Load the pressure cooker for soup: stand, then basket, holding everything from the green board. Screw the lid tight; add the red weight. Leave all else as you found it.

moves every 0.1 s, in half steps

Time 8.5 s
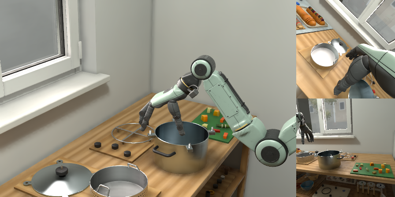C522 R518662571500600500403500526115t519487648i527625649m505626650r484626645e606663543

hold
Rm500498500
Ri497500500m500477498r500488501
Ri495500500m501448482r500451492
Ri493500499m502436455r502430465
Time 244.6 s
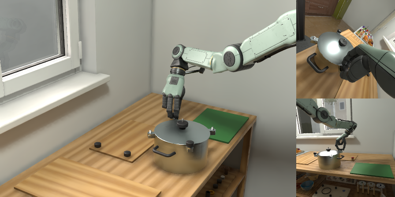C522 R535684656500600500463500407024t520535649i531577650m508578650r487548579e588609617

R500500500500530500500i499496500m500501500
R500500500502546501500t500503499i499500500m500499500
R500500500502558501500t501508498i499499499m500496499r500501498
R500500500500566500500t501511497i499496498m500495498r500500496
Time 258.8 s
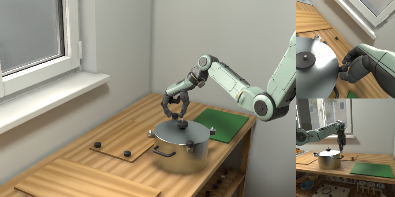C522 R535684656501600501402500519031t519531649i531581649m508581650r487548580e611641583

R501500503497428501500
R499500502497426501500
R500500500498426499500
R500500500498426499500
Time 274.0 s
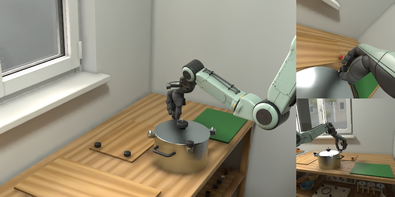C522 R535684656501600500465500594032t519531649i531582650m508582649r487549579e609645571

R500502500499438502500
R500502500499440502500
R502502501499440502500
R502500501499440502500
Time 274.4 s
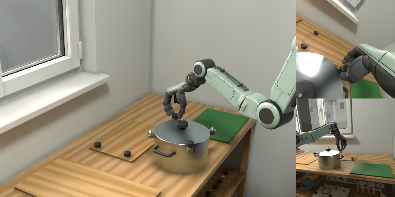C522 R535684656500600501426500567032t519531649i531582650m508582649r487548579e613645573

R502502501498438499500
R500502500498436499500
R499500502497434501500
R499500502497432501500
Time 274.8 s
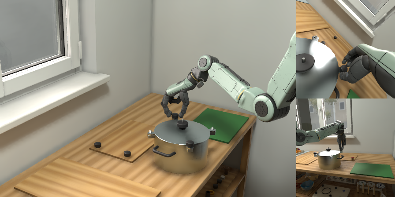C522 R535684656500600501403500524032t519531649i531582650m508582649r487548579e612642581

R501500503498428499500
R502500501500424500500
R500500500498428499500
R500500500498456499500
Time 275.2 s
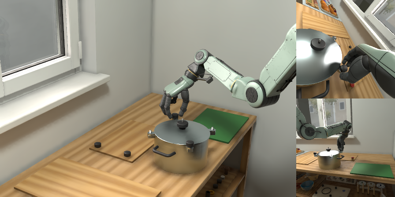C522 R535684656500600501404500472032t519531649i531582650m508582649r487548579e607635594

hold
R501500498498498499500
hold
hold
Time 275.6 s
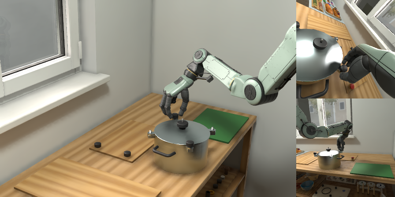C522 R535684656500600500405500469032t519531649i531582650m508582649r487548579e606634596

R500500500500504500500t501502500i500497500m500499501
R500500500500506500500t501505500i500494500m500496501
R501500498500508500500i500494500
R501500498500510500500t500505500m500494500
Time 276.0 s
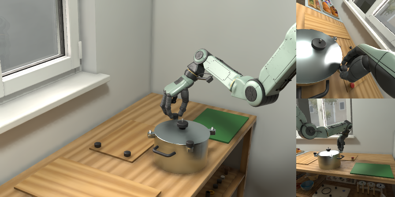C522 R535684656500600500403500474025t519534649i531578651m508578650r487548579e606634595

R500500500500518500500t500499500i500499500m500494500
R500500500500530500500i500499499m500497499
R501500498500550500500t501505499i499495499
R500500500500566500500t501510498i499493498m500498498r500500497
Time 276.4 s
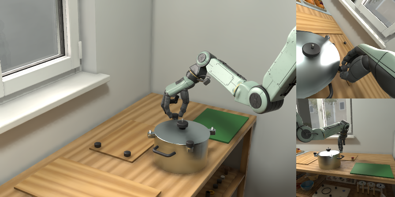C522 R535684656500600500400500504024t519534649i531576650m508576650r487548579e609638589

R501500498502570501500t502513497i499493498m500496498r500500496
R501500498502568501500
R500500500500566500500r500500497
R498500499500564500500r500500497
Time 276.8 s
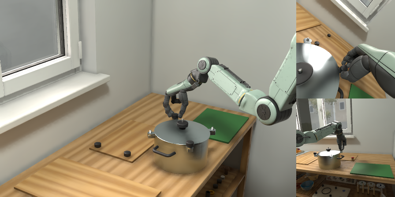C522 R535685656500600499415500553022t517535649i532576650m508576650r487548575e613644577

R498498499503562499500r500500497
R500498500503562499500t505510498r500501497
R499500502500562500500t506511498r500501497
R497500501500562500500t506508498i499496499m500497499r500501497
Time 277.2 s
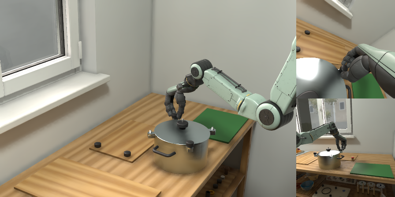C522 R535685656500600500448500586022t516535649i532575650m508576650r487549571e613645571

R497498501500564500500t506509498r500501497
R498498499500564500500t507510498i498495499m499496499
R498500499500566500500t508511498r500501498
R497500501501570498500t509512497r500502499
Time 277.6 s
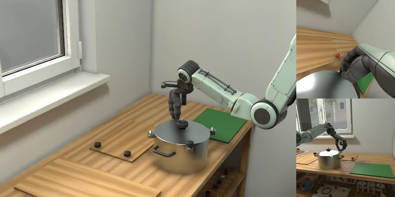C522 R536685656500600500496500600021t515535648i531576650m508575650r487551568e607644571

R496500500501572498500i499494498
R496498500500560500500t511511498
R497498501498532499500m500496498
hold
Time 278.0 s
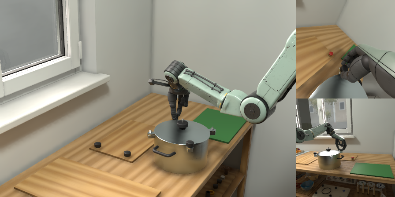C522 R535685656500600501529500596021t517535648i532574650m508576650r487552567e599640574

hold
R500498500500498500500t507509498i499496499m500496498
R500500500500496500500t502503500i499498500m500498500
R500500500500492500500t499500500i500501500m500501500
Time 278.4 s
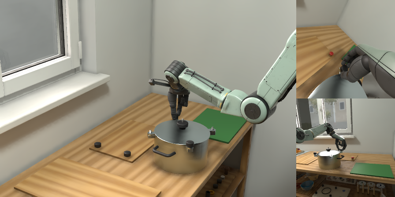C522 R535684656500600501527499596023t517534649i532575650m508577650r487552567e599641574

R500498500500484500500t500499500
R503500499500466500500m500501500
R502500501500448500500t501499500i500501500m500501500
R502500501500440500500t500498500i500503500m500503500
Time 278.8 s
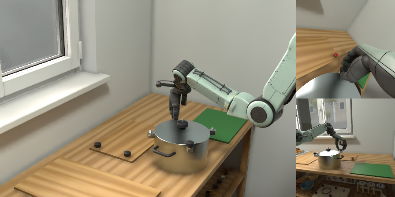C522 R535684656500600500496500600026t517532649i532576650m508578650r487552567e604643572

R503500499500438500500t499496500i500504500m500504500
R501500498500438500500
R502502501500440500500t501499500i500502500r500498503
R502502501499440502500i499501500r500497507
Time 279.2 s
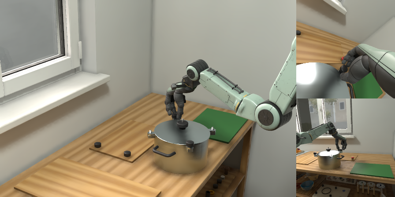C522 R535684656501600501452500587033t517529649i532580650m508582650r487551569e611645571

R502500501499440502500t502501500i499501500r500497508
R502500501499440502500t502501500r500498507
R501500503500444500500r500499505
R501500503500466500500m501500500
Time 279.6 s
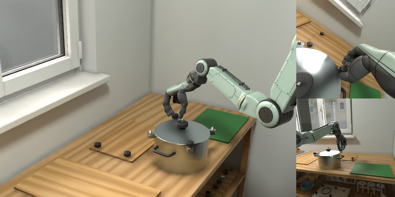C522 R535684656500600501420500560032t519530649i531581650m508582650r487548578e613645574

R500500500499488502500r500500502
hold
hold
R500500500498504499500t500503500i500498500m500497500
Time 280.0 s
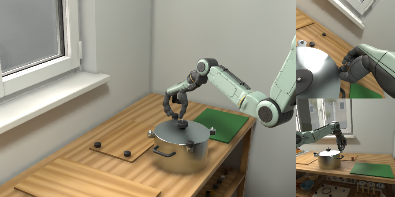C522 R535684656500600500418499558032t519530649i531581650m509582650r487548579e614644575

R500500500498506499500t500506500i500495500m500494500
R500500500500508500500i500495500
R501500498500508500500t500501500i500495500m500494500
R501500498500508500500i500499500m500497500
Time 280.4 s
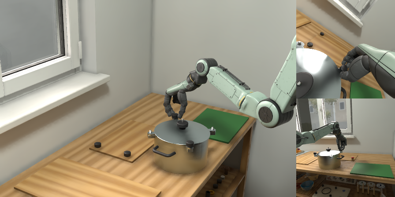C522 R535684656500600500422500563025t519533649i531577650m509576651r487548579e614645574

R500500500500508500500t502517495i499492497m499492496r500500499
R500500500501512498500t504533488i497485494m499485492r500500497
R501500498501518498500t506544480i497479492m498479489r500500496
R500498500500528500500t506543481m499480491
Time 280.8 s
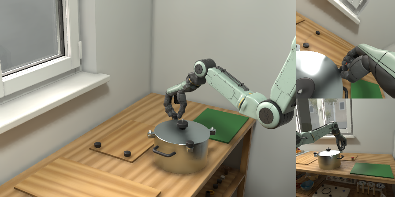C522 R535685655501600500430500571019t517537648i532575649m507575649r487548576e613645573

R500498500500538500500t507541482r500500497
R499498502502540501500t509541482r500500497
R500498500502540501500m498479490r500500497
R500498500500542500500t512541482i495482493r500501497
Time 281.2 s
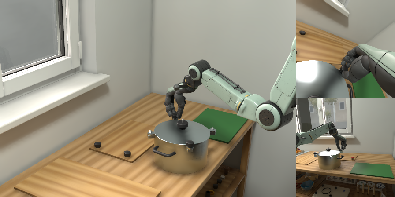C522 R535685655500600500454500589018t512537647i532573649m508576650r487548572e612645570

R502498501500542500500t514541482m498478489r500501497
R502498501500542500500
R502498501501542498500t517541482r500501497
R502498501501542498500
